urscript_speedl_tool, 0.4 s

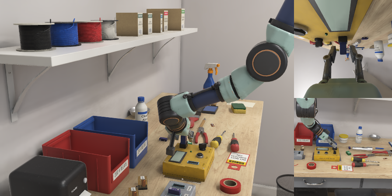R 131 432 1083, 28 64 71, -93 0 36, 41. Base. Camera 517, 0 26 97, 100 0 0

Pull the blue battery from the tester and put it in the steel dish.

speedl(in_tool([0.000, 0.000, 0.000, 0.00, 0.00, 0.00]), a=5)
rq_move(250)
set_base([0.000, 0.000, 0.000])
